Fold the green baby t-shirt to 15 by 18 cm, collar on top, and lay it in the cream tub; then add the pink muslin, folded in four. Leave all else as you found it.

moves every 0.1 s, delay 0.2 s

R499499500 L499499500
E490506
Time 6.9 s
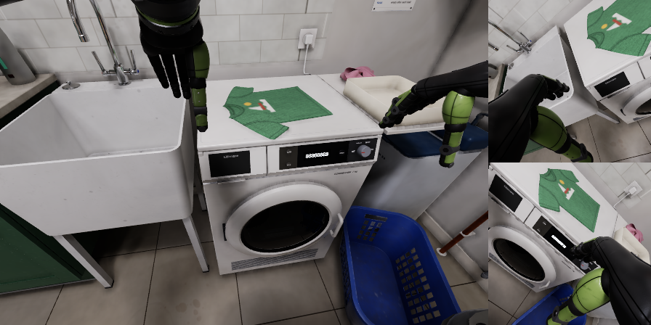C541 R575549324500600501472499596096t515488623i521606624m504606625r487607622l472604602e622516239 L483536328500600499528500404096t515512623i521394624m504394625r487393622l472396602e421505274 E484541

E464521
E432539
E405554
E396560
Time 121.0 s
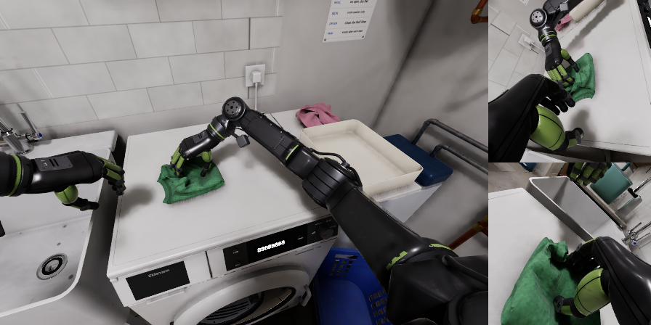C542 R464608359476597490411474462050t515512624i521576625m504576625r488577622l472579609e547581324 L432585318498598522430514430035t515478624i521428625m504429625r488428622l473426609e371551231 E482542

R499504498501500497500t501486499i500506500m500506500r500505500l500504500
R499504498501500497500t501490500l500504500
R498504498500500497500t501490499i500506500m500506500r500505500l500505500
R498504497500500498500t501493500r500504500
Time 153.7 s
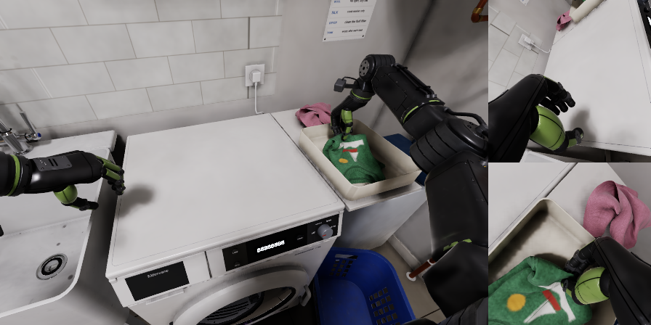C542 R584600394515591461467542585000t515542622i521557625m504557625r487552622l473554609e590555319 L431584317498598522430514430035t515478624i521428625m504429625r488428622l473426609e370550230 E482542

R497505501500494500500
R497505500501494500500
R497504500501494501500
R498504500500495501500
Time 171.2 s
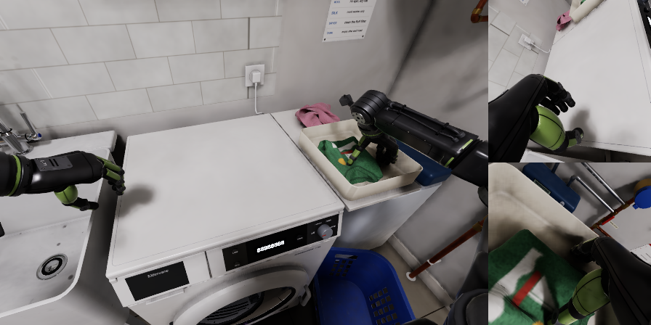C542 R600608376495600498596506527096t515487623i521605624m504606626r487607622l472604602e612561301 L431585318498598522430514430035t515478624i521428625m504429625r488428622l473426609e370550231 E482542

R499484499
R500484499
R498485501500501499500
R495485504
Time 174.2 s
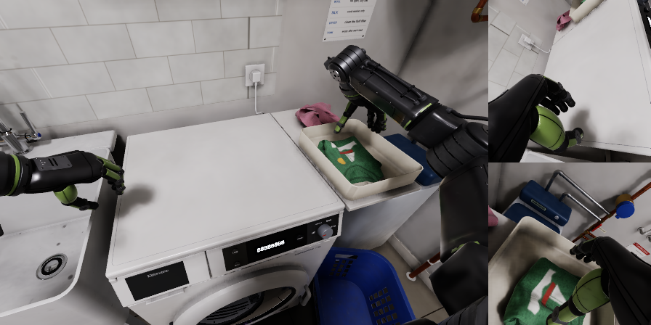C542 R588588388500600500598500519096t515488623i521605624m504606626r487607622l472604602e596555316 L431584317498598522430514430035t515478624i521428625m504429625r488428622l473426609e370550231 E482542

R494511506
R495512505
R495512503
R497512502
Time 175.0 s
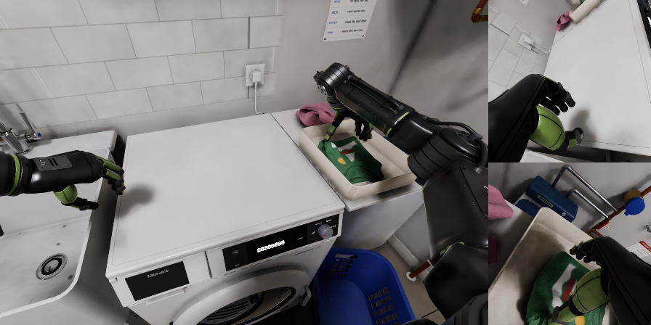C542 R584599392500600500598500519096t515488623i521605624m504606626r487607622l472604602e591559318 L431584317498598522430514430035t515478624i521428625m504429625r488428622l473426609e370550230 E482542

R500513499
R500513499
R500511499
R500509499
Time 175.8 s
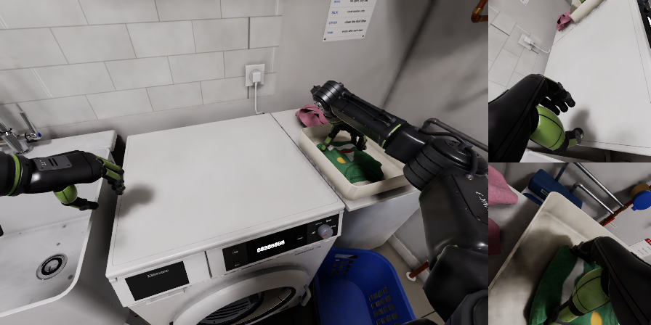C542 R585609393500600500598500519096t515488623i521606624m504607625r487607622l472604602e592564318 L431584317498598522430514430035t515478624i521428625m504429625r488428622l473426609e370550230 E482542

Rr501500500
R500501499m500499500
hold
Rt500501500r500499500
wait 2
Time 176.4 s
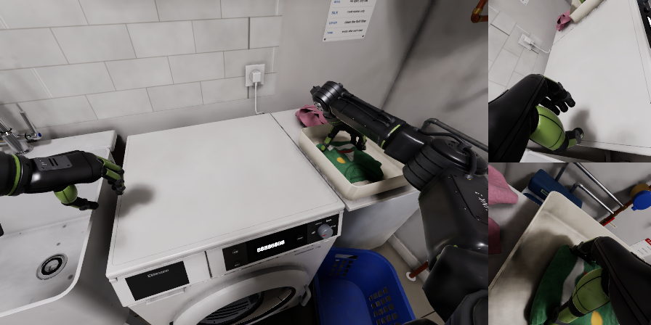C542 R584609393500600500598500519096t515487623i521606624m504607625r488607622l472604602e591564318 L431584318498598522430514430035t515478624i521428625m504429625r488428622l473426609e371550231 E482542

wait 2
Ri500499500
Rr499500500
Rt501502500m500499500
hold
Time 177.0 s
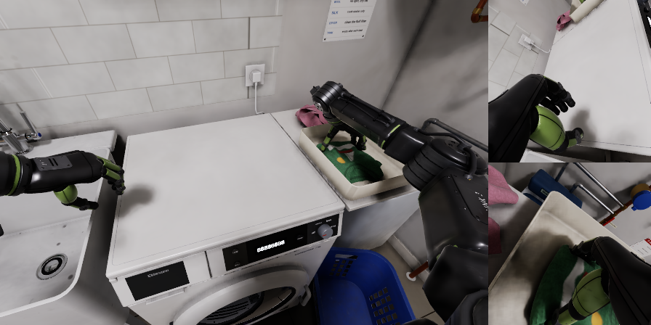C542 R584609393500600500598500519096t515487622i521606624m504607625r488607622l472604602e591564318 L431584318498598522430514430035t515478624i521428625m504429625r488428622l473426609e371550231 E482542

Rt501503501
Ri500499500
Rt500504502i500497501m500498501
Rt500504501i500496501
Rt500504501i500495502
Ri500495501r500499500
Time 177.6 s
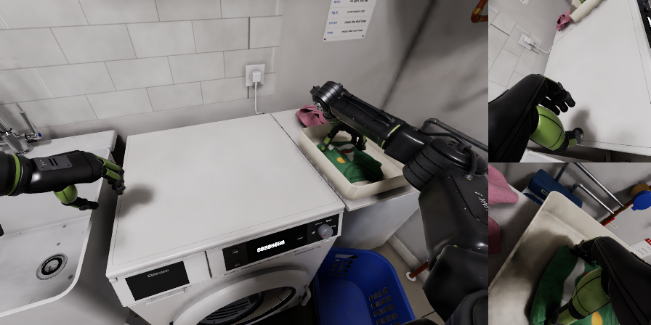C542 R584609393500600500598500519096t515489623i521605624m504607625r487607621l472604602e591564318 L431584318498598522430514430035t515478624i521428625m504429625r488428622l473426609e371550231 E482542

Ri500495501m501499500
Ri500495501
Rt501502500
Rt501501499i500496501
Rm500501500
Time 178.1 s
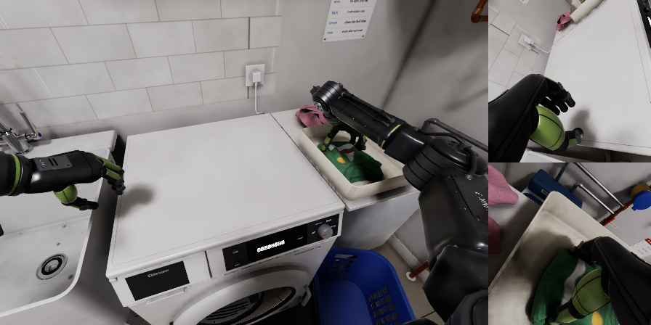C542 R584609393500600500598500519096t515491624i521599626m504605625r487606621l472604602e591564318 L431584318498598522430514430035t515478624i521428625m504429625r488428622l473426609e371550231 E482542

Ri501496501
Rr500501500
Ri500496501
Rt500500501
Ri500496501m499502501r500500501
hold
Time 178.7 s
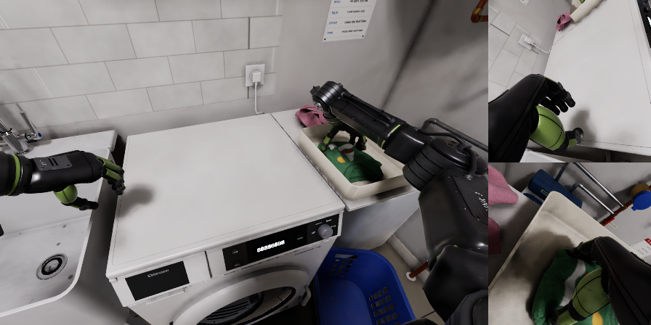C542 R584609393500600500598500519095t516491623i521597626m504605625r487607621l472604602e591564318 L431584318498598522430514430035t515478624i521428625m504429625r488428622l473426609e371550231 E482542

Rt499501500
Rr500499500
Ri500498500m500500499
R500499499
R500495498i500499500m500500499
R500489498500499500500e502492500
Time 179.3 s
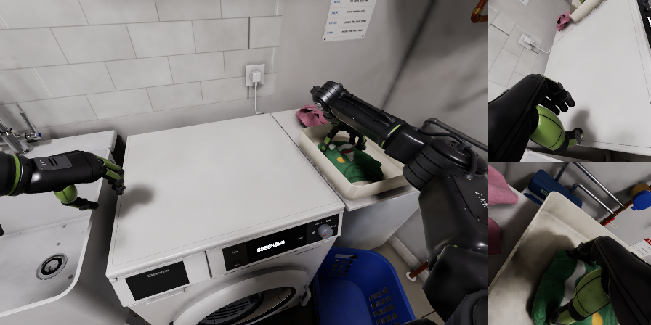C542 R584609393500600500598500519095t515492623i521595627m504607626r488607622l472604602e591564318 L431584318498598522430514430035t515478624i521428625m504429625r488428622l473426609e371550231 E482542

R501484498500498500500m500499500
R501482498500498500500t500497500i500508499
R501481498500498500500t500496500i500510498
R501482498500497500500i500508498
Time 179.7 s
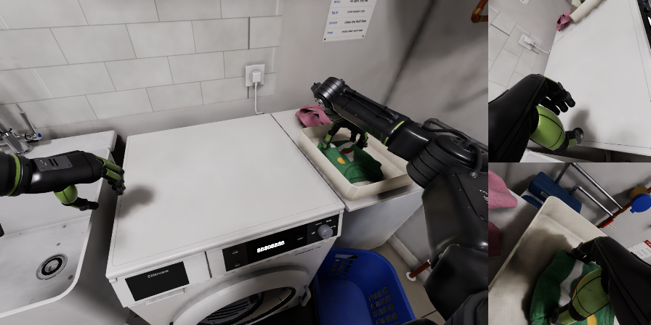C542 R584606392500600500598500521094t515492623i521595627m504607625r488607622l472604602e592562317 L431585317498598522430514430035t515478624i521428625m504429625r488428622l473426609e370550230 E482542

R500484497500497500500
R500486497500496500500
R501488497500495500500i500501500
R501490498499495500500
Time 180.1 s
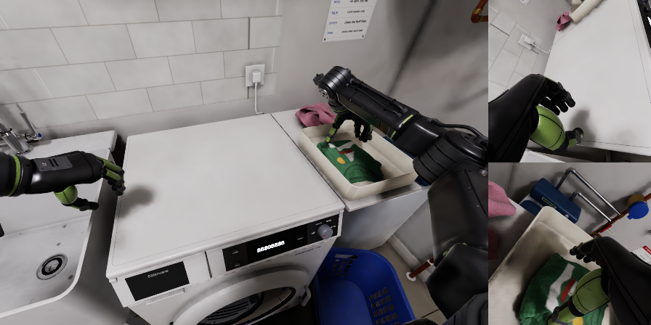C542 R585598392500600500597500524096t515488623i521605625m504606625r488607622l472604602e594559317 L431585317498598522430514430035t515478624i521428625m504429625r488428622l473426609e370550230 E482542

R501490498499494501500
R501490497499491501500
R501490496500490501500
R502490496500489501500
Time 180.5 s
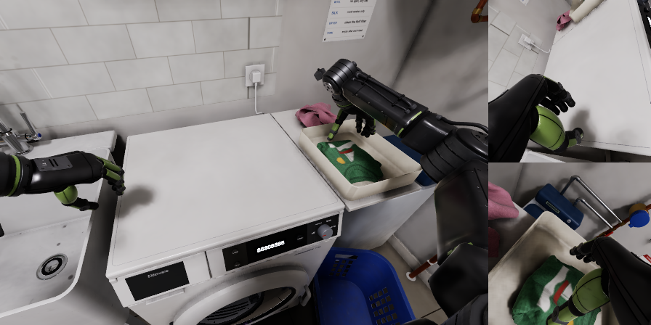C542 R585594391500600499595501532096t515488623i521604625m504606625r488607622l472604602e596558316 L431585317498598522430514430035t515478624i521428625m504429625r488428622l473426609e370550230 E482542

R502490497499488500500
R502490497498487500500
R501491496498485501500
R502491496499485501500
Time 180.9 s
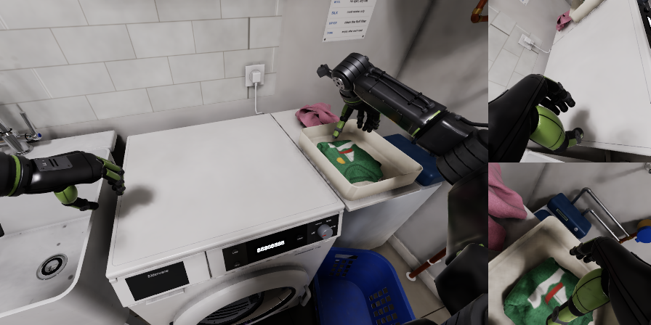C542 R586590390499600498588502548096t515488623i521604625m504606625r488607622l472604602e600556313 L431585317498598522430514430035t515478624i521428625m504429625r488428622l473426609e370550230 E482542

R502491496499485501500
R502491496499484501500
R502491496499483501500
R502491496498483502500
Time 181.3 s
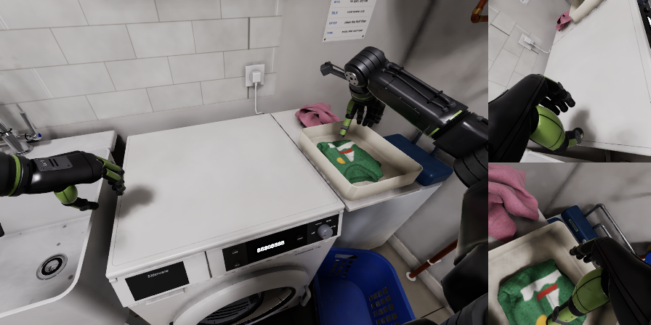C542 R587587389499600495574504567096t515488623i521604625m504606625r488607622l472604602e605555309 L431585317498598522430514430035t515478624i521428625m504429625r488428622l473426609e370550230 E482542

R502492496498482502500
R502492496499482501500
R502492496499483501500e509495492
R502493496499483501500
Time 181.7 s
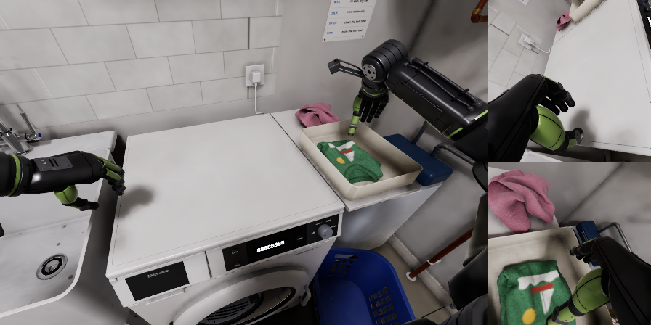C542 R588583387499600492554507584096t515488623i521604625m504606625r488607622l472604602e610555305 L431585318498598522430514430035t515478624i521428625m504429625r488428622l473426609e370550231 E482542

R502493496499483501500
R502493497498483501500
R502494497498484501500
R501494496499485501500
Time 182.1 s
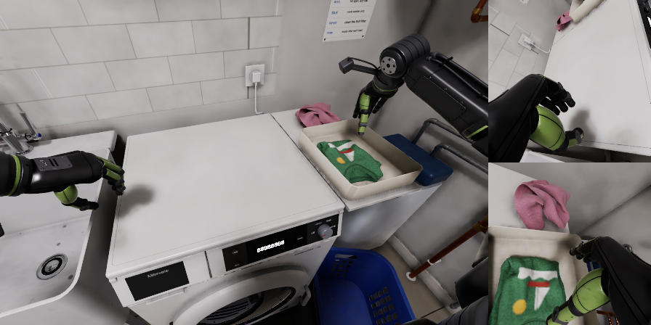C542 R589581386500600491529509595096t515488623i521604625m504606625r488607622l472604602e613553301 L431585318498598522430514430035t515478624i521428625m504429625r488428622l473426609e370550231 E482542

R501495496499486501500
R501495497499486501500
R501496497499487501500
R501496497499488501500
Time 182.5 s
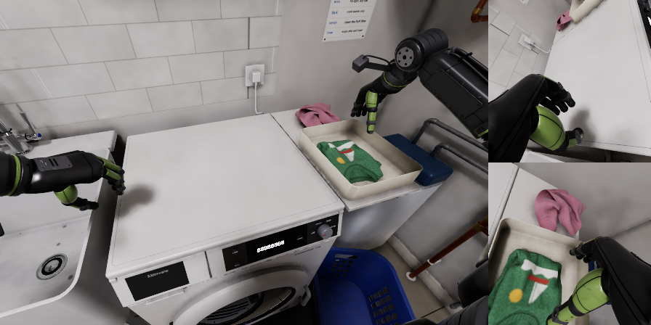C542 R589579385501599488506512599096t515488623i521604625m504606625r488607622l472604602e614553300 L431584318498598522430514430035t515478624i521428625m504429625r488428622l473426609e370550231 E482542

R501496497499489501500
R501497497499490500500
R500498497500492500500
R500498498500494501500
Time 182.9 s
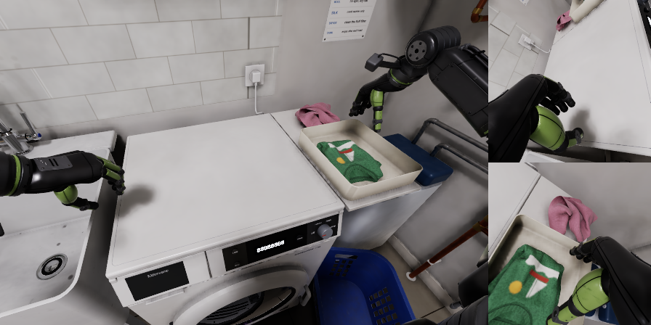C542 R590577384502599487487513598096t515488623i521604625m504606625r488607622l472604602e614553299 L431585318498598522430514430035t515478624i521428625m504429625r488428622l473426609e370550231 E482542

R500498498
hold
hold
hold
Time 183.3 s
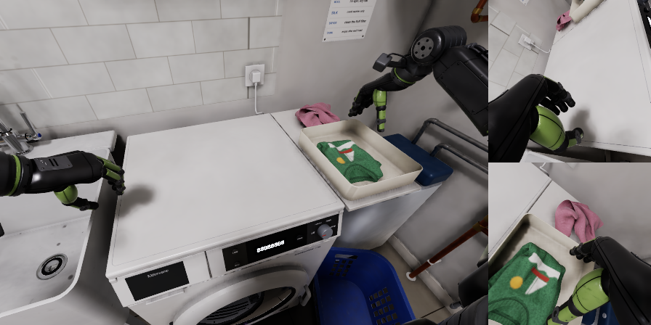C542 R591577384503599487478514596096t515488623i521604625m504606625r488607622l472604602e614553299 L431584318498598522430514430035t515478624i521428625m504429625r488428622l473426609e370550231 E482542

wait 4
R500498497500505499500
R501498496500509499500
R502499496501511500500
R502500496501512500500
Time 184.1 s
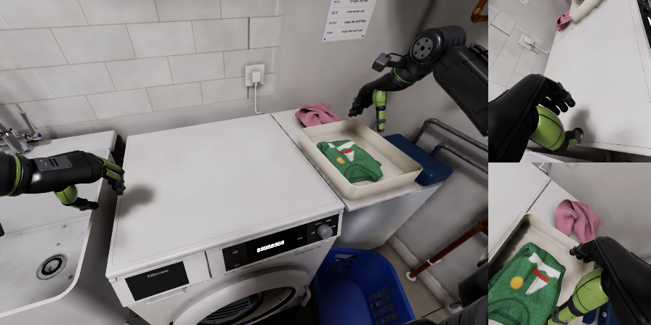C542 R590577383503599486481514597096t515488623i521604625m504606625r488607622l472604602e614553299 L431585318498598522430514430035t515478624i521428625m504429625r488428622l473426609e370550231 E482542

R502500496500513499500
R501501496500514499500
R501501496501515500500
R502501495501515500500
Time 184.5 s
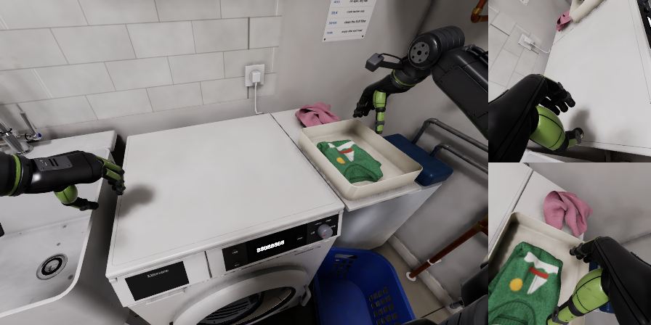C542 R592577382501599487499513599096t515488623i521604625m504606625r488607622l472604602e616553298 L431584318498598522430514430035t515478624i521428625m504429625r488428622l473426609e370550231 E482542

R503501495500516499500
R503501495500516499500
R502502495501517500500
R502503495501517500500
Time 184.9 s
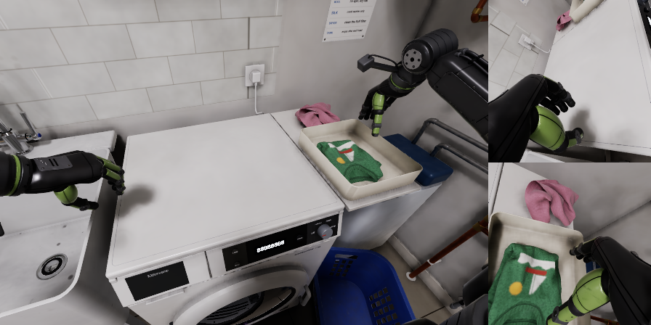C542 R592579380498599488522513597096t515488623i521604625m504606625r488607622l472604602e616553297 L431584318498598522430514430035t515478624i521428625m504429625r488428622l473426609e370550231 E482542

R502503495500517499500e500498502
R502503495500517499500e498498503
R502502495501517499500e498500503
R502503495501517500500e498501503
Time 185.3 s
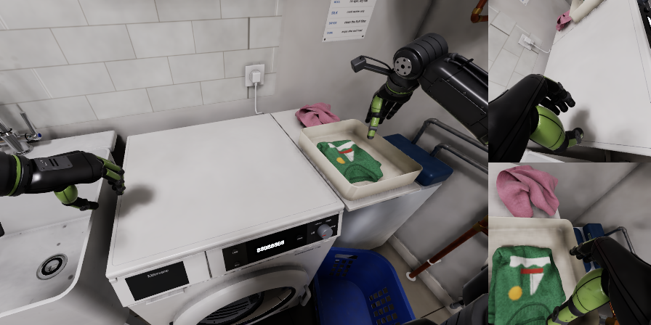C542 R594581379496599489547512588096t515488623i521604625m504606625r488607622l472604602e616553297 L431585318498598522430514430035t515478624i521428625m504429625r488428622l473426609e370550231 E482542

R502503495501517500500e497501504
R503504495500517499500e497501504
R502504495500516499500
R502504495500515500500
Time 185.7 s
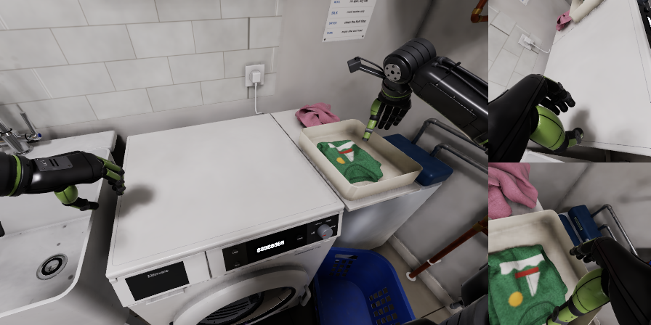C542 R595582377493599492568511572096t515488623i521604625m504606625r488607622l472604602e615553298 L431585318498598522430514430035t515478624i521428625m504429625r488428622l473426609e370550231 E482542

R502505495500515500500
R502504496501514499500
R501504496501514499500
R501505496500513500500
